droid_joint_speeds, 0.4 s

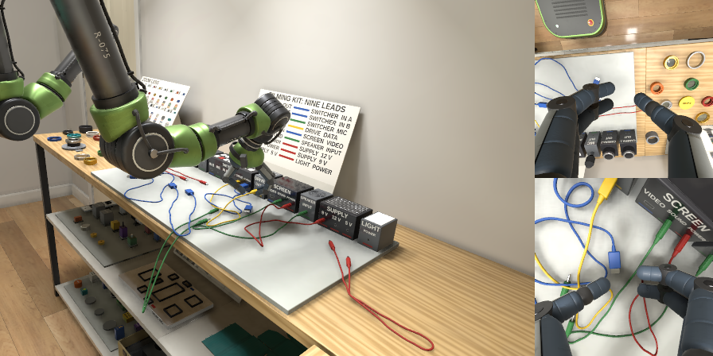R joints -1 13 89 34 -112 60, 554 -151 70, 23 1 -97, 60 -79 14, 29, tips 0 -24 130, 12 22 131, -12 22 131. L joints 16 -3 138 -38 -109 -137, 372 370 231, 0 0 -100, 18 98 0, 24, tips 0 21 146, 12 -19 147, -12 -20 147. Torso joints 727. Base. Camera -102 -844 447, 68 66 -33, 71 -70 7

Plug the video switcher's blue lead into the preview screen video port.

[0.00, 0.05, -0.08, 0.03, -0.01, 0.06, 0.77, 0.000, 0.000, 0.000, 0.000, 0.000, 0.000, 0.000, 0.000, 0.000, 0.00, 0.00, 0.00, 0.00, 0.00, 0.00, 0.81, 0.000, 0.000, 0.000, 0.000, 0.000, 0.000, 0.000, 0.000, 0.000, 0.000, 0.000, 0.000, 0.000]
